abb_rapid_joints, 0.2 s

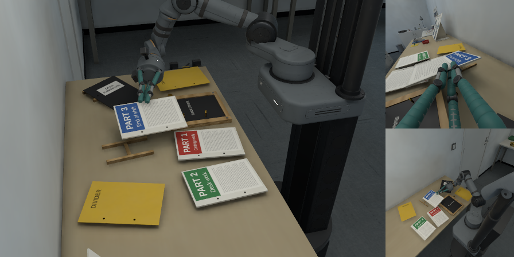R joints 66 -42 64 93 48 100 -41, 570 -28 105, 28 94 -19, 82 -14 55, 11. Torso joints 688. Base. Camera 684 1141 814, -19 -79 -58, -97 23 0
MoveAbsJ [66.2,-42.0,63.6,93.0,48.3,99.5,-41.4], vmax, fine, tool0;
g_MoveTo 10.5;
Set_torso [687.8];
Set_base [0.0,0.0,0.0];

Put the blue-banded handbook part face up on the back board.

MoveAbsJ [72.1,-42.5,62.3,98.9,44.1,101.5,-47.1], vmax, fine, tool0;
g_MoveTo 0.0;
